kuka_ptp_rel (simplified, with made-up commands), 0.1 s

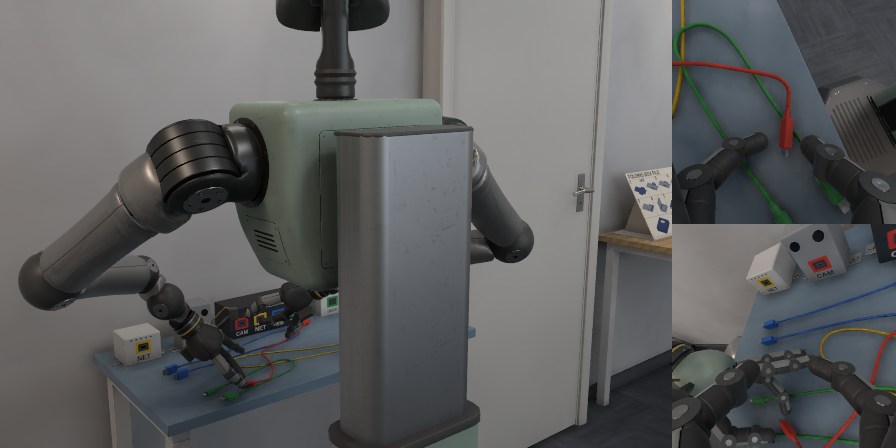R joints 5 54 -47 125 -6 -27 172, 478 -90 913, 65 57 -50, 29 -80 -53, 39, tips 0 -29 145, 23 102 129, 0 27 147, -23 102 129. L joints 51 30 -77 86 -62 3 111, 427 -8 809, -24 -57 -78, -92 40 -1, 26, tips 0 23 145, 23 -100 132, 0 -21 147, -23 -102 129. Torso joints 799. Base. Camera -818 643 1423, 79 -58 -20, -59 -80 -1

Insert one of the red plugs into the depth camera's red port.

R: GRIP(38.9)
L: PTP_REL {A1 0.21, A2 -0.48, A3 -0.33, A4 -0.43, A5 -0.10, A6 -0.34, A7 -0.24}
L: GRIP(15.8)
L: SET_thumb({thumb_x 0.0, thumb_y -1.5, thumb_z 0.0})
L: SET_middle({middle_x 0.0, middle_y 1.6, middle_z 0.0})
